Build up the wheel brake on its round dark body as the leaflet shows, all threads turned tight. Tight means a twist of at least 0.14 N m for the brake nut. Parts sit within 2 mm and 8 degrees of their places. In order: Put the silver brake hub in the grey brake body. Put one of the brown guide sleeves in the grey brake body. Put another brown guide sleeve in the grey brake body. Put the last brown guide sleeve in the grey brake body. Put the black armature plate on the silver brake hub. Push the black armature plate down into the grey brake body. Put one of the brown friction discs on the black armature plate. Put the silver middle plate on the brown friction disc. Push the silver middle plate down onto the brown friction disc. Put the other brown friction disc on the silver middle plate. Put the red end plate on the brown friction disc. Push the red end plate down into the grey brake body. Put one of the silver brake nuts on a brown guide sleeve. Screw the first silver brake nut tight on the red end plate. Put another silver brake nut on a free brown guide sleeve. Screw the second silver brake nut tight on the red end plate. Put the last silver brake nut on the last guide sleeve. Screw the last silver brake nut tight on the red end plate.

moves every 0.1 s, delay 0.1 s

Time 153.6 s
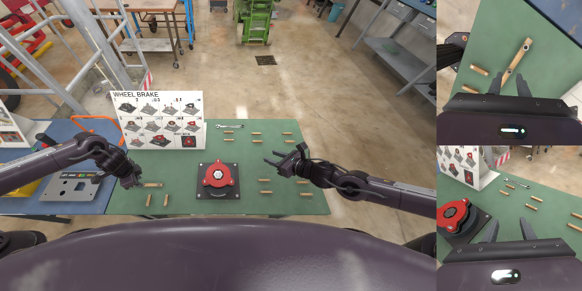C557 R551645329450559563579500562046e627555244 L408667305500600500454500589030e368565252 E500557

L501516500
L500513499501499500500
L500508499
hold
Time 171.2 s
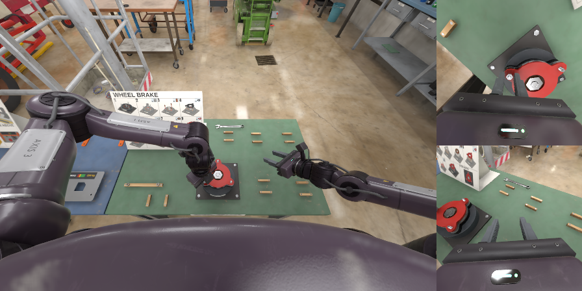C557 R550645329450559564579500562046e627555244 L481658304500600500560500580020e413562304 E500557

L499499499500447500500e501497501
L498500498500447500500e501497501
L499499499500448500500
L499500498500448500500e500501500
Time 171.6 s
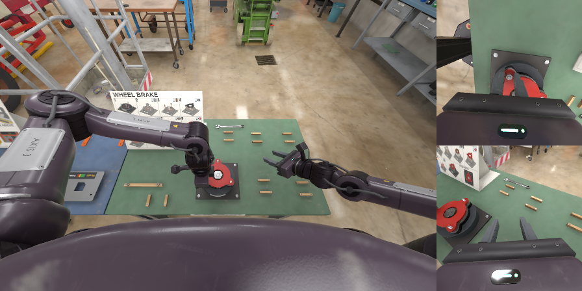C557 R550645329450559563579500562046e627555244 L481658304500600500485500599020e413560305 E500557

L499500499500450500480e502497501
L500499499500468500500
L499499499500487500500
hold
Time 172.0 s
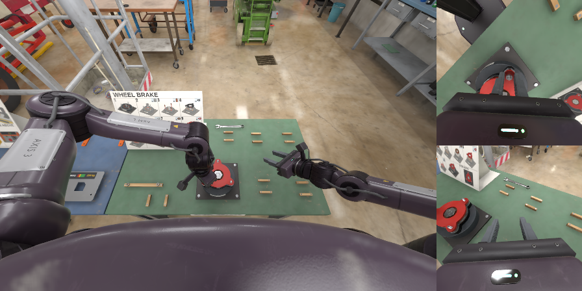C557 R550645329450559564579500562046e627555244 L481658303500600500427500568015e413561304 E500557

hold
hold
hold
L499500499500522500500
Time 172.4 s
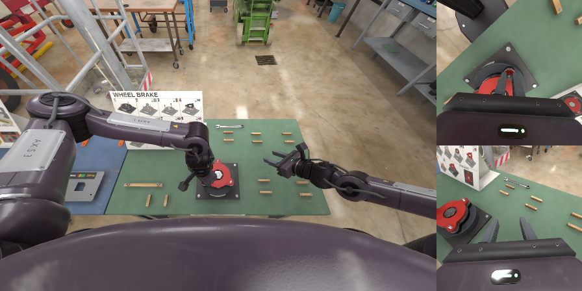C557 R550645329450559563579500562046e627555244 L481658303500600500425500566012e413562304 E500557

L499500499500544500500e504488504
L499500499500552500500
L499500499500553500500
L499500499500553500500
